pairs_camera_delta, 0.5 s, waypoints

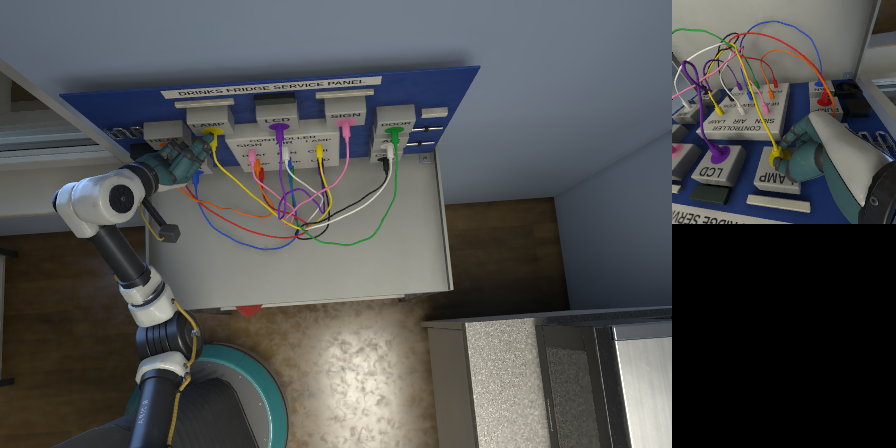R -229 -147 974, 64 -72 26, -17 19 97, 4, tips 15 34 124, 17 62 126, 7 45 62, -10 44 55, -22 42 50. Base. Camera 1270, 0 -18 -98

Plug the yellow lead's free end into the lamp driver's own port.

position x=-30 y=+28 z=-15 grip=+6 thumb thumb_x=+0 thumb_y=-6 thumb_z=+0 index index_x=-1 index_y=+2 index_z=-1 middle middle_x=-1 middle_y=+0 middle_z=+11 ring ring_x=+0 ring_y=-3 ring_z=+11 little little_x=+1 little_y=-4 little_z=+7 | base forward=+0 left=+0 turn_left=+0.0
